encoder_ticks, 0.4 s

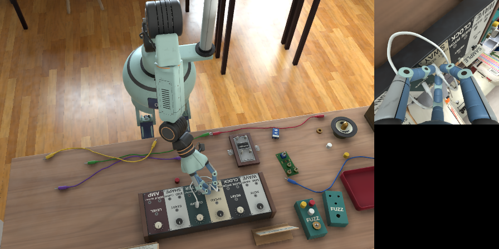R joints 1 30 122 127 29 -156, 531 84 84, 58 37 -72, 61 39 69, 13, tips 0 -11 143, 12 9 148, -12 12 147. Torso joints 263. Base. Camera 1058 -99 1199, -58 12 -80, 18 98 1
2063,2385,3435,3489,2379,269,13,0,-11,143,12,9,148,-12,12,147,263,0,0,2048

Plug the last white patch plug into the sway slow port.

2078,2347,3466,3459,2381,288,27,0,-21,145,19,12,147,-18,12,146,263,0,0,2048
